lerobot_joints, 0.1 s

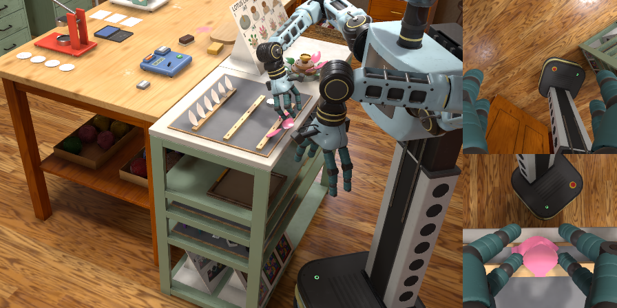R joints 63 95 -84 130 -76 79 160, 250 -296 929, -33 30 -90, 65 76 2, 37, tips 19 -27 131, 19 27 131, -19 28 131, -19 -27 131. L joints -15 127 26 99 -53 91 -53, 431 349 1190, 0 0 -100, 24 -97 0, 112, tips 19 66 131, 19 -66 131, -19 -66 131, -19 66 131. Torso joints 737. Base. Camera 876 1212 1918, -22 -78 -59, -97 25 3
{"right_j1.pos": 62.9, "right_j2.pos": 95.4, "right_j3.pos": -84.4, "right_j4.pos": 130.1, "right_j5.pos": -75.9, "right_j6.pos": 78.7, "right_j7.pos": 159.9, "right_grip.pos": 33, "right_thumb_x.pos": 18.6, "right_thumb_y.pos": -26.7, "right_thumb_z.pos": 131.1, "right_index_x.pos": 18.6, "right_index_y.pos": 26.9, "right_index_z.pos": 131.1, "right_middle_x.pos": -18.6, "right_middle_y.pos": 28.1, "right_middle_z.pos": 131.5, "right_ring_x.pos": -18.6, "right_ring_y.pos": -27.1, "right_ring_z.pos": 131.2, "left_j1.pos": -14.9, "left_j2.pos": 127.3, "left_j3.pos": 26.2, "left_j4.pos": 98.9, "left_j5.pos": -53.2, "left_j6.pos": 90.8, "left_j7.pos": -53.1, "left_grip.pos": 100, "left_thumb_x.pos": 18.6, "left_thumb_y.pos": 66.1, "left_thumb_z.pos": 131.0, "left_index_x.pos": 18.6, "left_index_y.pos": -66.1, "left_index_z.pos": 131.0, "left_middle_x.pos": -18.6, "left_middle_y.pos": -66.1, "left_middle_z.pos": 131.0, "left_ring_x.pos": -18.6, "left_ring_y.pos": 66.1, "left_ring_z.pos": 131.0, "t1.pos": 736.7, "forward.pos": 0.0, "left.pos": 0.0, "turn_left.pos": 0.0}

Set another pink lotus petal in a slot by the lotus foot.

{"right_j1.pos": 64.2, "right_j2.pos": 96.4, "right_j3.pos": -82.4, "right_j4.pos": 131.2, "right_j5.pos": -73.9, "right_j6.pos": 81.3, "right_j7.pos": 160.5, "right_grip.pos": 34, "right_thumb_x.pos": 18.6, "right_thumb_y.pos": -27.1, "right_thumb_z.pos": 130.7, "right_index_x.pos": 18.6, "right_index_y.pos": 27.0, "right_index_z.pos": 130.5, "right_middle_x.pos": -18.6, "right_middle_y.pos": 25.4, "right_middle_z.pos": 130.9, "right_ring_x.pos": -18.6, "right_ring_y.pos": -24.5, "right_ring_z.pos": 130.5, "left_j1.pos": -14.9, "left_j2.pos": 127.3, "left_j3.pos": 26.2, "left_j4.pos": 98.9, "left_j5.pos": -53.2, "left_j6.pos": 90.8, "left_j7.pos": -53.1, "left_grip.pos": 100, "left_thumb_x.pos": 18.6, "left_thumb_y.pos": 66.1, "left_thumb_z.pos": 131.0, "left_index_x.pos": 18.6, "left_index_y.pos": -66.1, "left_index_z.pos": 131.0, "left_middle_x.pos": -18.6, "left_middle_y.pos": -66.1, "left_middle_z.pos": 131.0, "left_ring_x.pos": -18.6, "left_ring_y.pos": 66.1, "left_ring_z.pos": 131.0, "t1.pos": 736.7, "forward.pos": -0.1, "left.pos": -0.1, "turn_left.pos": 0.0}
